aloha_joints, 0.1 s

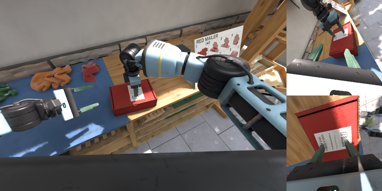R joints 106 0 -94 62 -94 83 -42, 553 37 102, 0 0 -100, -97 -25 0, 64. L joints 100 81 -104 131 8 -4 10, 449 207 185, 59 -73 -35, -64 -16 -76, 69. Torso joints 436. Base. Head -1 53. Camera 172 -2 558, 59 -2 -80, -3 -100 0
[1.748, 1.406, -1.815, 2.292, 0.133, -0.068, 0.171, 0.63, 1.857, -0.006, -1.639, 1.074, -1.646, 1.452, -0.735, 0.59, 0.436, 0.000, 0.000, 0.000, -0.026, 0.933]

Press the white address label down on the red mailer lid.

[2.005, 1.431, -2.052, 2.285, 0.225, -0.024, 0.111, 0.63, 1.856, -0.014, -1.640, 1.075, -1.647, 1.452, -0.726, 0.59, 0.436, 0.000, 0.000, 0.000, -0.023, 0.933]
